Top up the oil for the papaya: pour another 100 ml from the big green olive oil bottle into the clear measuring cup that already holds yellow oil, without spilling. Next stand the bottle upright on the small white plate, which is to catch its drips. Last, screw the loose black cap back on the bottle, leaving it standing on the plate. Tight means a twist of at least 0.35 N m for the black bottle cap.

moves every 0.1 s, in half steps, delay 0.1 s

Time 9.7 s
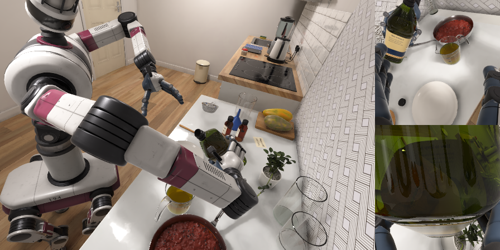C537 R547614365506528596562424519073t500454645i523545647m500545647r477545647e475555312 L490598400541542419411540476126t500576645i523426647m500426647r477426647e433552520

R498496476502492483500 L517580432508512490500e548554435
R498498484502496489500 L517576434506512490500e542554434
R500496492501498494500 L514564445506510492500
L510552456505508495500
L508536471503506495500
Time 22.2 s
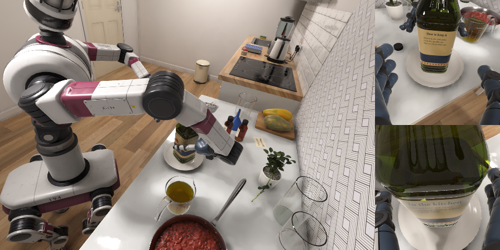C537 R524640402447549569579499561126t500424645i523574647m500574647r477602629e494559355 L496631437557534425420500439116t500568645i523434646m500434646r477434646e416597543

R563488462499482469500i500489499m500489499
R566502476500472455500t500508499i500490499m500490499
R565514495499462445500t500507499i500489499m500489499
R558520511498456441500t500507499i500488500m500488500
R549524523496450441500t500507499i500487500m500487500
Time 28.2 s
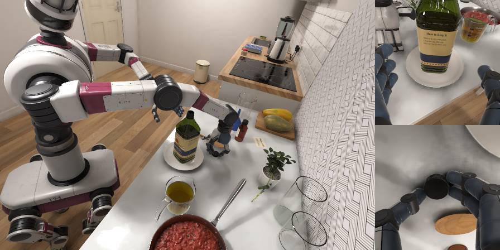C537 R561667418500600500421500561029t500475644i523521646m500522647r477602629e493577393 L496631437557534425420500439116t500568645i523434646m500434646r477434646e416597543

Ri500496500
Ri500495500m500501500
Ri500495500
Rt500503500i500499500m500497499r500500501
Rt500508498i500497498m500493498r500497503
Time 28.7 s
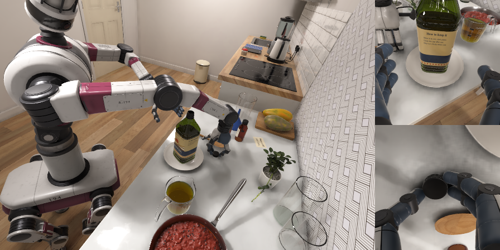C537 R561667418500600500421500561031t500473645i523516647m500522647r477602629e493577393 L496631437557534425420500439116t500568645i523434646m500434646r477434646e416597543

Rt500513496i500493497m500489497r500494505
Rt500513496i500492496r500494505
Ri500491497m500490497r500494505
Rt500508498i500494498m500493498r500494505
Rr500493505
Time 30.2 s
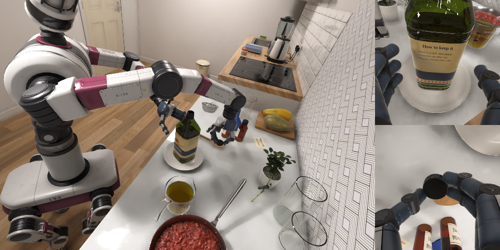C537 R561644418498600501415498553026t500476644i523516646m500520646r477581644e492564391 L509638421556534425420500440102t500562646i523442647m500442647r477442647e428605530

R478388501501490506500t500511497i500492498m500491498r500497501 L541526447i500499500m500499500r500499500e536516442
R469392499501486506500t500512496m500490497 L533520459t500496500i500505500m500505500r500505500e526514453
R462392497501480504500i500492497 L524514470t500495500e518510463
R458394496499474504500 L514508480t500495500e511508477
R451396493499468504500 L508504490500498500500t500496500i500505500m500505500r500505500e505506486
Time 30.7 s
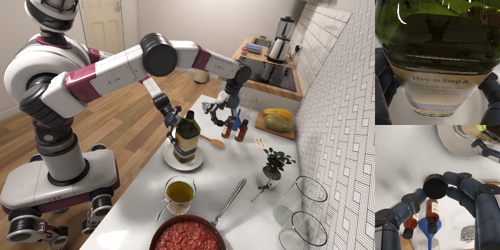C537 R554615418495600502409494541026t500476644i523516646m500519646r477578645e486544388 L518643410557534425420500440094t500558645i523446647m500446647r477446647e437608516

R444404491499462504500 Li500505500m500505500r500505500
R438410488499458502500 L501500498t500497500i500505500m500505500r500505500
R426430485498458500500 Lt500501500i500501500m500501500r500501500
R413454482500460498500 Lt500487501i500506500m500507500r500507500
R409480481501466496500 Lt500472499i500514500m500514500r500514500
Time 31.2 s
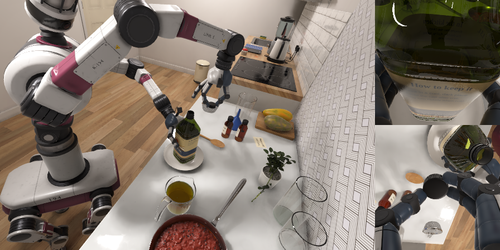C537 R537592415494600499400494506026t500476644i523516646m500519646r477578645e473523381 L519644409557534425421500439090t500557645i523449646m500449646r477449646e438608514

R414502477502476493500 Lt500461495i500520499m500520499r500520499
R432514481502486493500e456462445 Lt500464495r500520499
R454514486501492496500e479482447 Lt500464493i500522498m500523498r500523498
R474508494e496494464 Lt500465493i500522498m500523498r500523498
R489502498500498500500t500507498i500495498m500493498 Lt500466493i500521498
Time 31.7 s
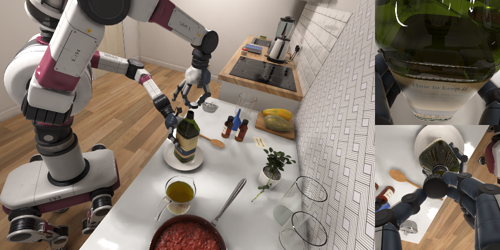C537 R519593410500600500401500489026t500476644i523516646m500519646r477578645e459509367 L518644409557534426421500439075t500548645i523455646m500455646r477454646e438609514

hold
hold
hold
hold
hold
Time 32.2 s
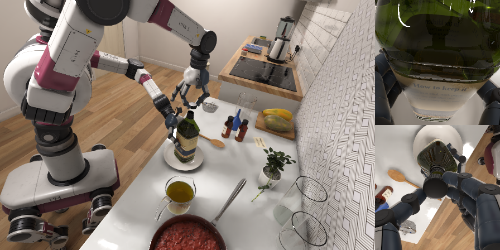C537 R519593410500600500401500489026t500476644i523516646m500520646r477578645e459509365 L518644409557534426421500439073t500547645i523456646m500456646r477456647e437609514

R500506500
R498510500e508506490
R498512499e510508483
R498510499e509506486
R500510500
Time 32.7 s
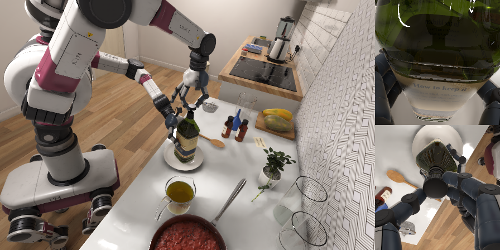C537 R518596410500600500401500489026t500476644i523516646m500520646r477578645e460510364 L518644409557534426421500439073t500547645i523456646m500456646r477456647e437609514

R499510502
R500512500
R500512500
R500512500
R500512500
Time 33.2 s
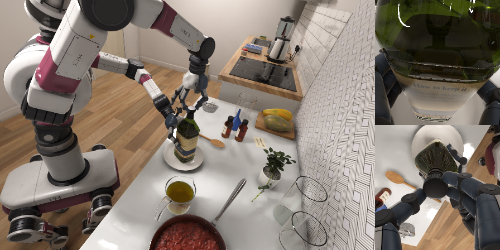C537 R518598410500600500401500489026t500476644i523516646m500520646r477578645e461511363 L518644409557534426421500439073t500547645i523456646m500456646r477456647e437609514

R500512500
R500512500
R500510500
R500500500t500509498i500494499m500492498 L500500500
Rt500511497i500493498m500492498
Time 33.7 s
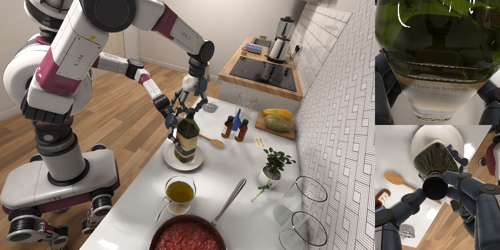C537 R518601410500600500401500489026t500475644i523516646m500519646r477578645e462511364 L518644409557534426421500439073t500547645i523456646m500456646r477456647e437609514

hold
hold
hold
hold
Rm500491497
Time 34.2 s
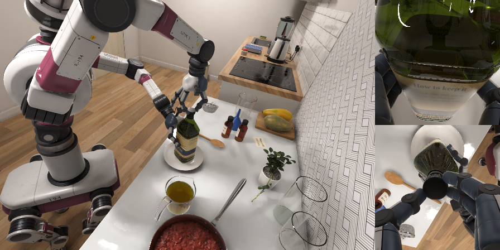C537 R518600410500600500401500489026t500476644i523516646m500519646r477578645e462511363 L518644409557534426421500439073t500547645i523456646m500456646r477456647e437609514

Rt500512496i500492497
R500500502
R500502502t500510497i500494498m500492498
R500506502t500508498i500495498m500494498
R500506500
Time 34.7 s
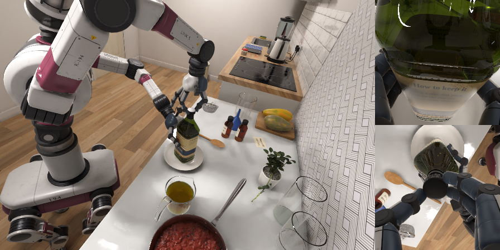C537 R518601411500600500401500489026t500476644i523516646m500519646r477578645e462511364 L518644409557534426421500439073t500547645i523456646m500456646r477456647e437609514

R500506500m500493498
R500506500
R500508500
R500508500
R500508500
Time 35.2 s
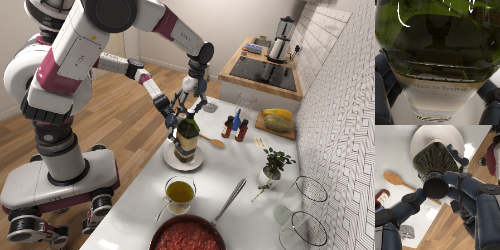C537 R518602411500600500401500489026t500476644i523516646m500520646r477578645e463512364 L518644409557534426421500439073t500547645i523456646m500456646r477456647e437608514

R502500500t500510497i500492498m500491497
hold
hold
R500500500 L500500500
hold
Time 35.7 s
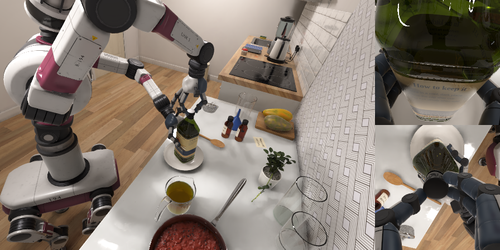C537 R518602411500600500401500489026t500476644i523516646m500520646r477578645e463512364 L518644409557534426421500439073t500547645i523456646m500456646r477456647e437609514

hold
R504502501502542500500t500517494i500487495m500485495r500502499
R508502500502586500500t500525489i500480491m500479491
R510500500500602500500t500527488i500479491m500477491r500501500
R510500500498602500500t500528487i500478490m500476490r500499500
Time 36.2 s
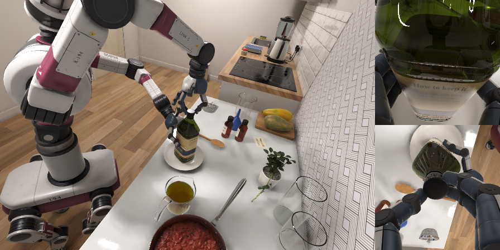C537 R519602411500600500404500528024t500477644i523516646m500519646r477579644e461511367 L518644409557534425421500439073t500547645i523456646m500456646r477456647e437608514

R508500498500604500500
R507500496500604498500r500499501e476494555
R507500494500602498500e477496557
R505500495500602500500e478500555
R502500493500604500500
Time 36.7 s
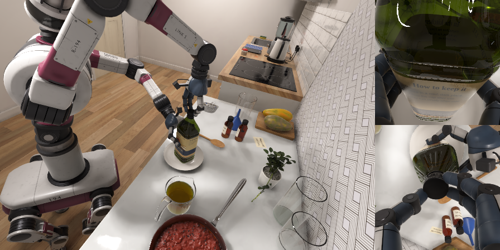C537 R521602410500600500467500595023t500478644i523516646m500518646r477579645e455509381 L519644409557534425421500439073t500547645i523456646m500456646r477456647e438608514

R502500493500604500500
R501500494500602500500
R499500494500602500500
R499500494500602500500
R497500495500602500500
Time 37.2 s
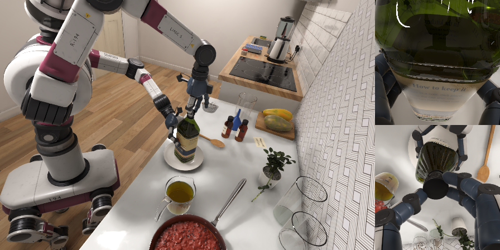C537 R521602408500600500558500581023t500478644i523515646m500518646r477578645e450510394 L519644409557534425421499439073t500546644i523456646m500456646r477456647e438608514

R497500495500604500500e486510536
R495500495500604500500e491506521
R495500497500602500500e495500505
R493500498500602500500e497496497
R494500499500604500500e496494493
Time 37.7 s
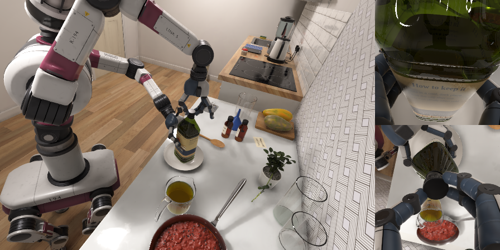C537 R520603407500600500600500500023t500477644i523515646m500518646r477578645e447512401 L519644409557534425421499439073t500546644i523456647m500456647r477456647e438608514

R492500502500604500500e496498501
R494500501500602500500e494498501
R495500503500598500500e496498501
R497500503500572500500e499498496
R499500502500544500500e500496492
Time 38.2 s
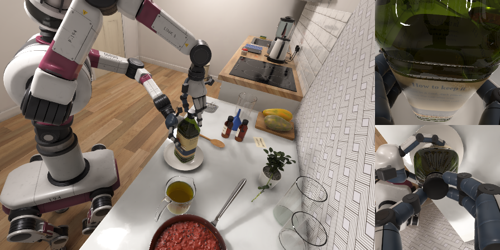C537 R518603407500600500561500421023t500478644i523515646m500518646r477578645e446511401 L519644409557534425421499439073t500546644i523456647m500456647r477456647e438608514

R500500502500530500500
R500500500500528500500e501498496
R499500502500528500500e502496489
R500500502500528500500
R500498502500528500500
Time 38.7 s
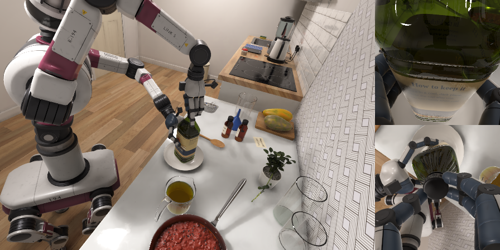C537 R517603407500600500536500407023t500478644i523515646m500518646r477578645e446511400 L519644409557534425421499439073t500546644i523456647m500456647r477455647e438608514

R500498502500528500500e500500500
R498500500502528500500e502496491
R500500500502528500500
R500498502500522500500e502500500
R500498502500514500500
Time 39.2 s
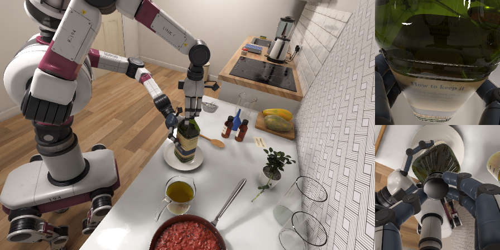C537 R517603408500600500512500401023t500478644i523515646m500519646r477578645e445511400 L519644409556534425420500440073t500546644i523456647m500455647r477455647e438607514

R500498500500512500500e502498493
R500498500500512500500
R500498502500512500500
R500498502502512500500e502498493
R500498500502512500500
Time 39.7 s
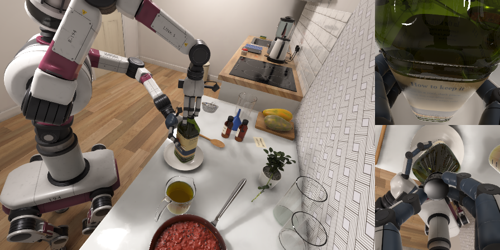C537 R517603408500600500503500400024t500478644i523515646m500519646r477578645e445511400 L518644409556534425420500440073t500546644i523456647m500455647r477455647e438607514

R500500498500498500500 L500500500500500500500
hold
hold
hold
hold
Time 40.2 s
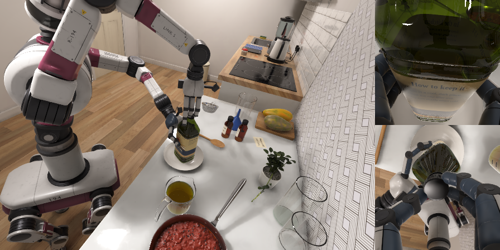C537 R517603408500600500504500400024t500477644i523515646m500519646r477578645e446510399 L518644409555534424419500441073t500546644i523456647m500455647r477455647e439605514

R500500502500510500500
R500498502500518500500
R500498502500522500500e500500500
R500500502502522500500
hold
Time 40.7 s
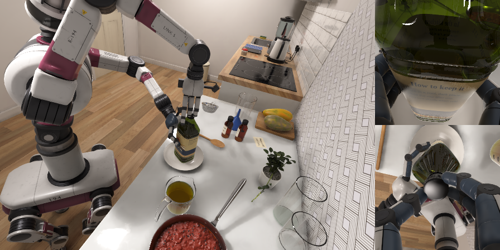C537 R517603408500600499493499400024t500478644i523515646m500519646r477578645e445511400 L518644409555534424419500441073t500546644i523456647m500455647r477455647e439605514

hold
hold
hold
L500500500500500500500
hold
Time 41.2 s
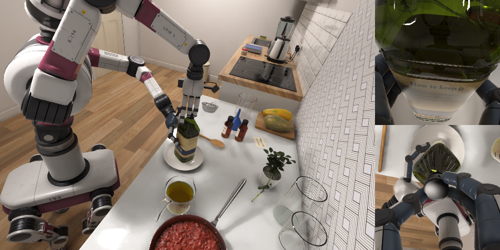C537 R517603408500600500491500400024t500478644i523515646m500519646r477578645e445511399 L518644409555534424419499441073t500546644i523456647m500455647r477455647e439604514

hold
hold
Rt500524490i500482492m500479492 Lt500473496i500517498m500517498r500518498
Rt500510496i500492497m500491497 Lt500488500i500507500m500507500r500507500
Rt500499500i500501500m500501500 Lt500501500i500499500m500499500r500499500
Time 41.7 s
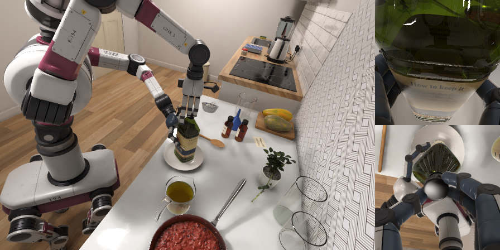C537 R517603408500600500491500400024t500477644i523515646m500519646r477578645e445511399 L518644409554534423418500442073t500546644i523455647m500455647r477455647e440602514

Rt500498500i500502500m500502500 Lt500502500i500498500m500498500r500498500
Rt500497500i500503500m500503500 Lt500503500i500498500m500498500r500498500
Rt500497500i500504500m500502500 Lt500503500i500497500m500497500r500497500
Rt500489500i500516500m500510500r500510495 Lt500510500i500491500m500491500r500491500
Rt500480500i500521500m500517500r500514492 Lt500518499i500482499m500482499r500481499
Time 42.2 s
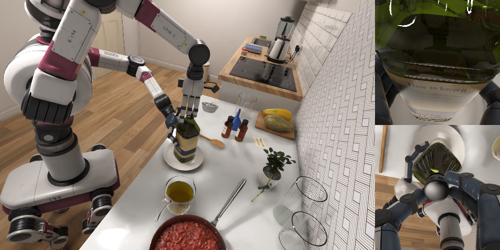C537 R517603409500600500489500401033t500473644i523519646m500523646r477579645e445511399 L518644409555534424419500442083t500551644i523451647m500450647r477450647e439604514

Rt500486500m500514500r500514492 Lt500516500i500485500m500486500r500486500
Rt500493500i500510500r500511492
Rr500510493 Li500498500r500499500
Rr500508493 Lt500501501
Rr500509493
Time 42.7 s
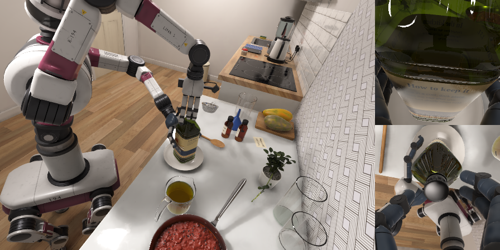C537 R517603408500600500489500401062t500459644i523539646m500538646r477596635e446511400 L518644409555534424419500441115t500567644i523435647m500434647r477434647e439604514

hold
Rr500503497 Lt500499500
hold
hold
hold
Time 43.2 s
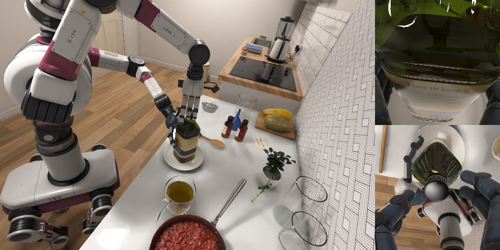C537 R517603408500600500489500401062t500459644i523539646m500539646r477602629e446511400 L518644409555534424419500441114t500566645i523435647m500434647r477435647e439604514

hold
hold
R500498500
R500492498505500503500
R501484498509500504500
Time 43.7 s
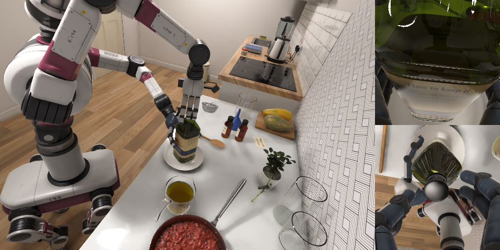C537 R517603408500600500489500401062t500459644i523539646m500539646r477602629e445511399 L518644409555534424419500441114t500566645i523435647m500434647r477435647e439604514

R504476489516500506500 L500500498500498500500
R507468480523500511500 L498498500
R513464468530500513500e528490429 L492496510500498500500
R518462457532502513500e533494422 L485490522
R522464447534500514500e538500411 L472484538
